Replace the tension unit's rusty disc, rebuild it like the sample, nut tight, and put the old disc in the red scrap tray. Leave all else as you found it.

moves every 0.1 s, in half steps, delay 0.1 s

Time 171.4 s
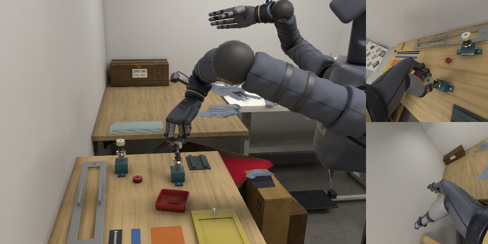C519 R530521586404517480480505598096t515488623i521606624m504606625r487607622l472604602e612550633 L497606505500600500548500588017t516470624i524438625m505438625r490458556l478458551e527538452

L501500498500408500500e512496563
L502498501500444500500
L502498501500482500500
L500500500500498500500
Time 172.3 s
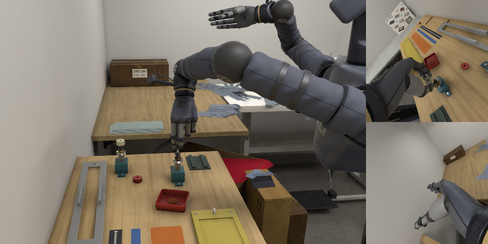C519 R530521586404517479480504598096t515488623i521606624m504606625r487607622l472604602e612550633 L497606505500600500505500600017t516470624i524438625m505438625r490458556l478458551e528538460

L498512499t500481494r500499500
L500512500
L500512500
hold
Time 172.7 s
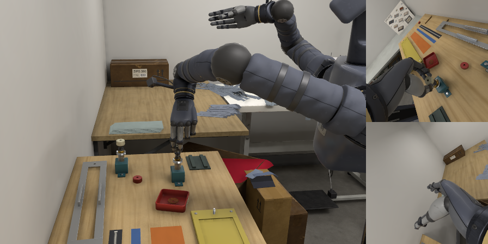C519 R529521586404517479480504598096t515488623i521606624m504606625r487607622l472604602e612550633 L497609505500600500505500600017t515470624i524438625m505438625r490457556l478458551e528539460

L501502498
hold
hold
L501502498500516500500
L501502498500536500500e505482487
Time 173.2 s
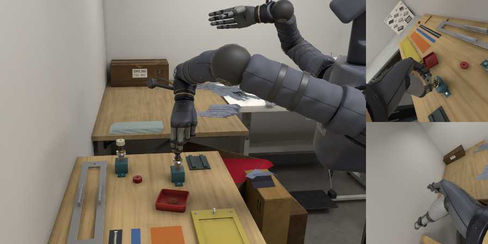C519 R530521586404517479480504598096t515488623i521606624m504606625r487607622l472604602e612550633 L497609505500600500507500600017t515470624i524438625m505438625r490457556l478458551e528539459

L501502498500566500500
L501502498500592500500
L501502498501604498500e505468436
L501502498501606498500
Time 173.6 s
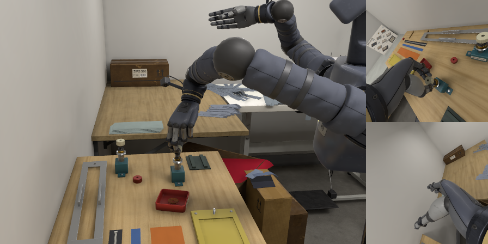C519 R530521586404517479480504598096t515488623i521606624m504606625r487607622l472604602e612550633 L497609505500600500559500581017t515470624i524438625m505438624r490457556l478458551e529533450

L501502498500608500500
L500502500500608500500e507492407
L500502500500608500500
L501502498500606500500e511514400
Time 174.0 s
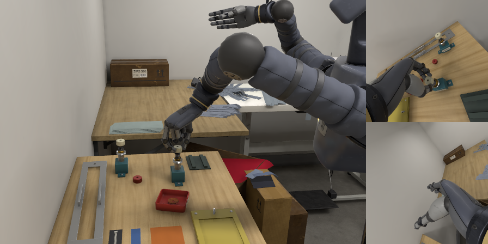C519 R530520586404517479480504598096t515488623i521606624m504606625r487607622l472604602e612550633 L497609505500600500599500513017t515470624i524438625m505438625r490457556l478458551e530531430

L501502498500604500500
L501502498501602498500e517518421
L501502498503590499500i498510496m501508497e514512446
L501500498502574501500
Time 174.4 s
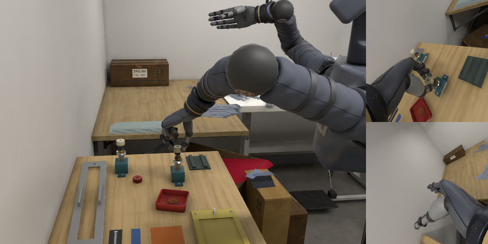C519 R529521586404517479480504598096t515488623i521606624m504606625r487607622l472604602e612550633 L497609505500600499580499440017t515470624i524438625m505438625r490457556l478458551e533534414

L500500500502566501500
L500500500503564499500e495536479
L500500500501562498500
L500500500500562500500
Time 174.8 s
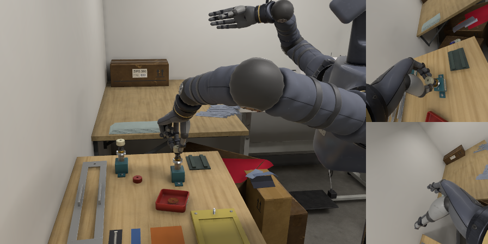C519 R529521586404517479480504598096t515488623i521606624m504606625r487607622l472604602e612550633 L497609505500600500540500409017t514470624i524438625m507438625r490457556l478458551e532542409

L500500500500566500500
L500500500500578500500e479558518
L500500500500586500500t502481494i498510497
L500500500500594500500e471544560
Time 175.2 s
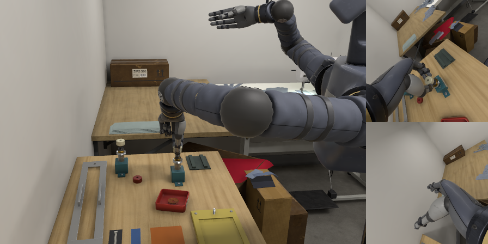C519 R530521586404517479480504598096t515488623i521606624m504606625r487607622l472604602e612550633 L497609505501600500487500401017t514470624i524438625m507438625r490457556l478458551e527555413

L500500500502604501500
L500500500502608501500e474516599
L502500501499606502500
L500500500497606501500
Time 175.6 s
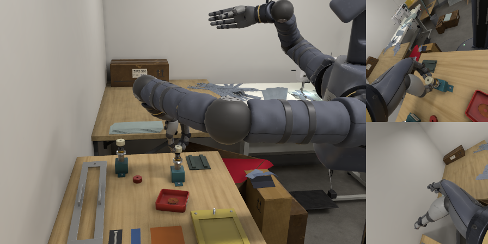C519 R529521586404517479480504598096t515488623i521606624m504606625r487607622l472604602e612550633 L497609505501600501421501439017t515470624i524438625m507438625r490457556l478458551e522560433

L500500500497604501500e496500611
L503500499499570502500
L501498498497528501500
L501498498497506501500
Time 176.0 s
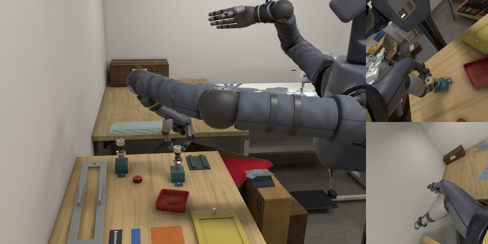C519 R529521586404517479480505598096t515488623i521606624m504606625r487607622l472604602e612550633 L497609505501600501400501495017t516471624i524438625m507438625r490457556l478458551e522561448

hold
Lt501483494i498509497m499507497
L501500498499496502500t501493498i499504499m500503499
L501500498499492502500t500501500i500499500m500499500
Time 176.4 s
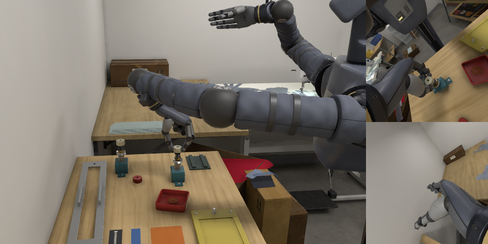C519 R529521586404517479480504598096t515488623i521606624m504606625r487607622l472604602e612550633 L497609505501600500400501496018t516471624i524438625m506438625r490457556l478458551e522561448

L500500500500476500500t500502500i500498500m501498500
L500500500500456500500t500503500i500497500m500497500e499496460
L499500497500430500500t501503500i500496500m500496500
L499500497500408500500
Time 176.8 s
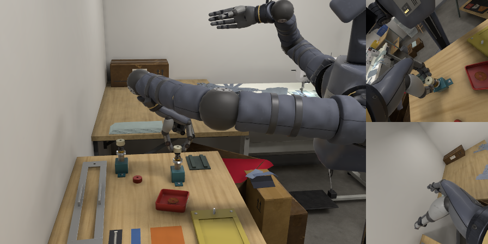C519 R530521586404517479480504598096t515488623i521606624m504606625r487607622l472604602e612550633 L497609505500600500404500471024t515474624i524435625m507435625r490457556l478458551e521561439

L501498498502398501500t500501500m500497500r500501502l500501502e514492393
L501498498502396501500i500499500r500503504l500501503
L500498500502396501500i500499500r500503505l501502506e529474404
L502500501500396500500r500501506l501501504
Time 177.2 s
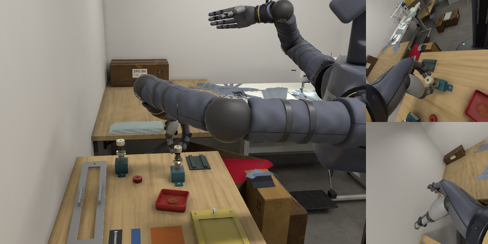C519 R530520586404517479480504598096t515488623i521606624m504606625r487607622l472604602e612550633 L497609504500600499452499412029t516476624i524432625m507432625r490459559l478459553e525557417

L502498501502406501500l500500502e530448443
L500498500502418501500r500499503l500500502e527430469
L500498500502426501500r500500502
L502498501502432501500r500500502
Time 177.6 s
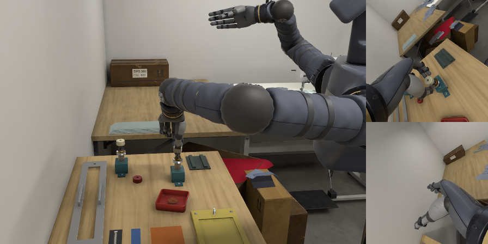C519 R530520586404517479480504598096t515488623i521606624m504606625r487607622l472604602e612550633 L497609504500600500518500402029t515476624i524432625m507432625r490459564l478460557e531543409

L502500501500436500500l501500501e523418527
L500500500500438500500
L502500501500436500500e507464528
L499500502500430500500l500501501e489510513
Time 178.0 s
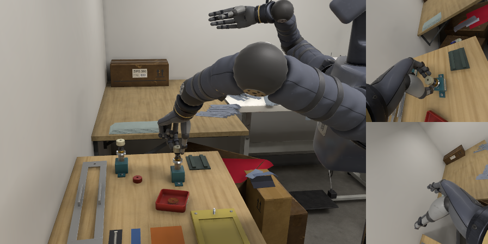C519 R530521586404517479480504598096t515488623i521606624m504606625r487607622l472604602e612550633 L497609504500600500562500421029t515476624i524432625m507432625r490460566l479460558e535530415

L497500501500426500500e476534513
L496498499500418500500
L498498499500406500500
L501498504500398500500
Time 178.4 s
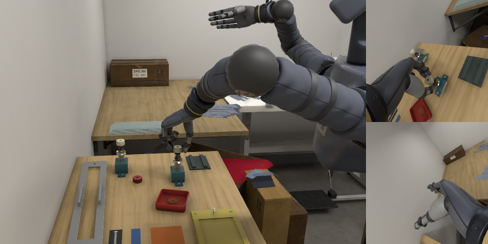C519 R529520585404517479480504598096t515488623i521606624m504606625r487607622l472604602e612550633 L497609504500600500595500470029t515476624i524432625m507432625r490460566l478461559e531533423

L501500504500394500500e487488599
L500502500500394500500
L501502498498396499500e494506591
L503500499499396497500
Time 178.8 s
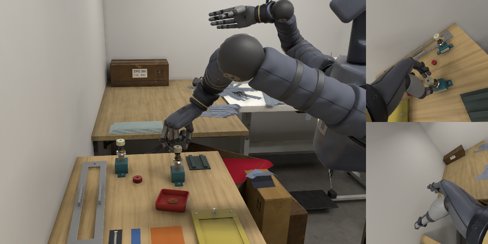C519 R530521586404517479480504598096t515488623i521606624m504606625r487607622l472604602e612550633 L497609504499600501588500547029t515476624i524432625m507432625r490460566l478461559e529532443

L502500501499396497500e500516580
L501500503500396500500e502518575
L499500502500398500500
L500500500500428500500
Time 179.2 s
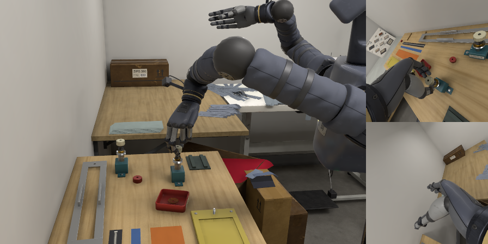C519 R530521586404517479480504598096t515488623i521606624m504606625r487607622l472604602e612550633 L497609505499600500528500596029t515476624i524432625m507432625r490460566l478461559e528537459

L501500498500470500500
L501500498
hold
Lt500499500i500501500m500501500
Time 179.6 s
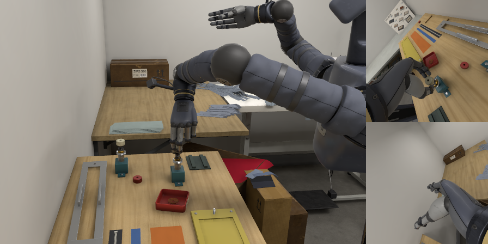C519 R530520586404517479480504598096t515488623i521606624m504606625r487607622l472604602e612550633 L497609505500600500505500600029t515476624i524432625m507432625r490460566l478461559e528539460

Lt500496500i500504500m500505500
hold
Lt499496500i500504500m500505500
Lt499496500i500504500m500502500
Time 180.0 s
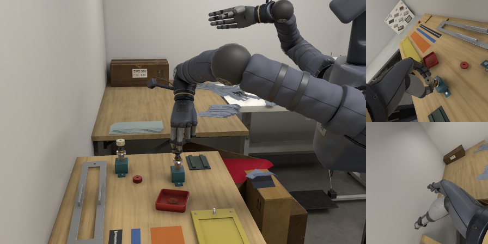C519 R529521586404517479480504598096t515488623i521606624m504606625r487607622l472604602e612550633 L497609505500600500505500600022t516473624i524435625m507436625r490460566l478461559e528539460

Lt500501500i500504500m500499500
Lt500499500i499500500m500501500
Lt501490498i499503499m499506498r500500498l500500499
Lt501483496i498506498m499509497r500500497l501500497
Li499507498
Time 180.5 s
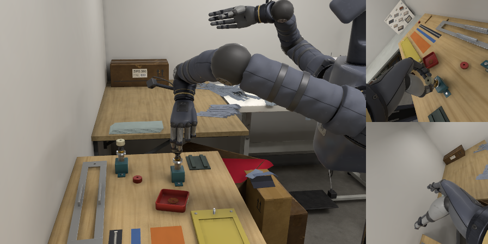C519 R530521586404517479480504598096t515488623i521606624m504606625r487607622l472604602e612550633 L497609505500600500505500600019t515471624i524437625m506437625r490460564l478461558e528539460

Lt501484495i499508497m500508497r500500497l501499497
L501500498500502500500i499509497r500500497
L501500498500506500500t501484495m500509497l501499498
L500500500500518500500t501483495r500500497l500500498e503488497
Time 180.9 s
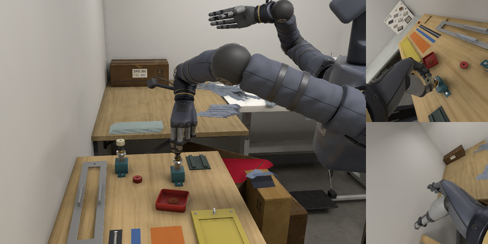C519 R530521586404517479480504598096t515488623i521606624m504606625r487607622l472604602e612550633 L497609505500600500507500600018t515471624i524438625m506438625r490460561l479460555e528539460

L500500500500534500500l500500498
L500500500500562500500r500499497l500500498
L500500500500588500500t501482494l500499498
L500500500500600500500t501481494i498509498m500509496r500499498e506468439
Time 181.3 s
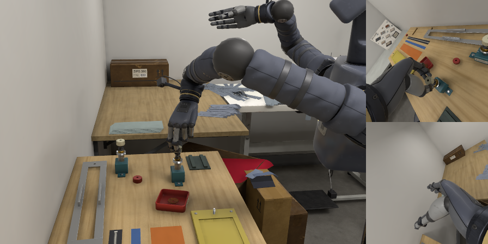C519 R530521586404517479480504598096t515488623i521606624m504606625r487607622l472604602e612550633 L497609505500600500551500586018t515470624i524438625m506438625r490459558l479460552e529534454

L500500500500604500500t501479493i498510497m499510496r500499498
L501500498500604500500l500499499e506480415
L501500498501604498500r500499499
L501500498500604500500r499499499e508504403
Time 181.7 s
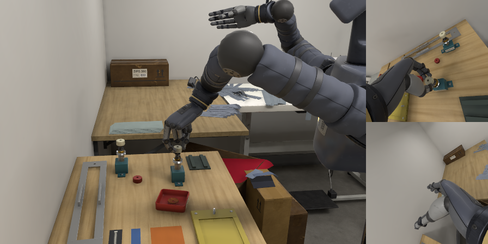C519 R530521586404517479480504598096t515488623i521606624m504606625r487607622l472604602e612550633 L497609505500600500597500523017t515470624i524438625m505438625r490458556l478458551e530530436

L501500498502604501500
L501500498501602498500e512522409
L500502500501598498500e515518425
L500500500500586500500e514510448
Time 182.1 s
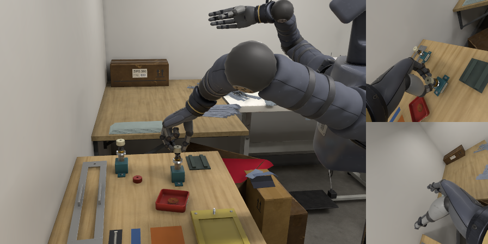C519 R529521586404517479480504598096t515488623i521606624m504606625r487607622l472604602e612550633 L497609505500600499585500448017t515470624i524438625m505438625r489457556l478458551e532534417

L501500498502572501500
L498500499503564499500
L498500499501562498500e496530482
L500500500500564500500
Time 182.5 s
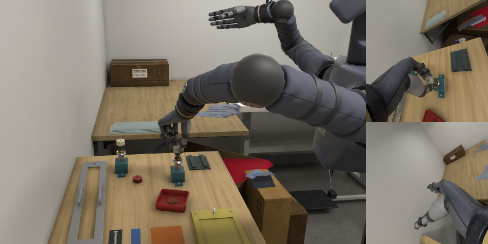C519 R530521586404517479480504598096t515488623i521606624m504606625r487607622l472604602e612550633 L497609505500600500548500412017t515470624i524438625m505438626r489457556l478458551e533539410

L500500500500564500500
L498500499500566500500
L500500500500576500500e476560519
L500500500500586500500
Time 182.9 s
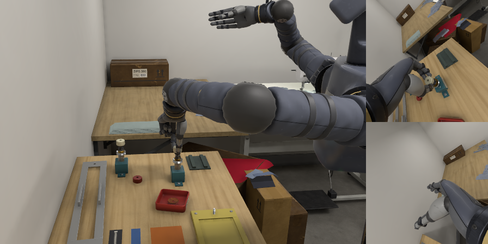C519 R530520586404517479480504598096t515488623i521606624m504606625r487607622l472604602e612550633 L497609505500600500498500400017t515470624i524438625m505438626r489457556l478458551e529552410

L500502500499596502500e472542558
L500502500499602502500
L500500500500604500500t500480493r500499500
L500500500500606500500e477512609
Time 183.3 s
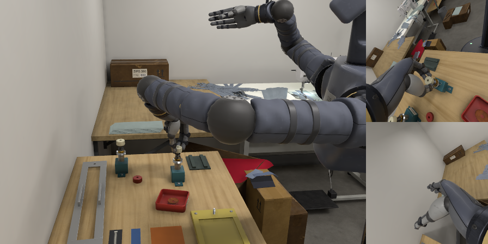C519 R530521586404517480480504598096t515488623i521606624m504606625r487607622l472604602e612550633 L497609504500600500430500429017t515470624i524438625m505438626r489457556l478458551e523561426

L500500500499606502500
L499500502497606501500e497496613
L501500503497578501500
L502500501497534501500
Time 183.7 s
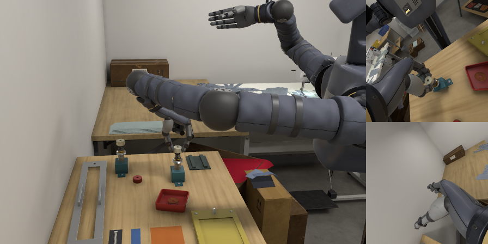C519 R529521586404517479480504598096t515488623i521606624m504606625r487607622l472604602e612550633 L497609505501600501400501493017t515470624i524438625m505438625r490457556l478458551e522561447

hold
hold
hold
L499500502499496502500t500490497i499504498m500505498
